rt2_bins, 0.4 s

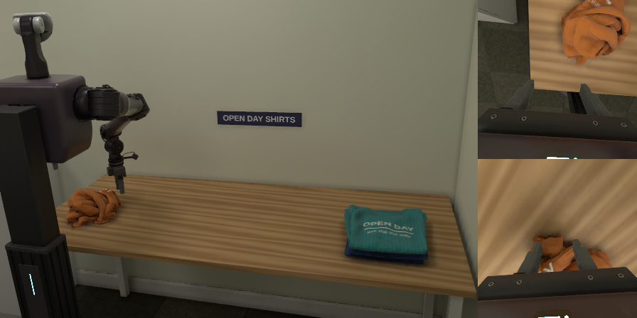R 502 27 86, 1 0 -100, -72 -69 0, 51. L 278 221 271, 0 0 -100, 0 -100 0, 77. Base. Camera -1321 -1099 938, 90 27 -33, 27 -96 -5

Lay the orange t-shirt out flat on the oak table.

0 126 134 116 128 128 128 137 128 128 128 128 128 128 76 128 128 128
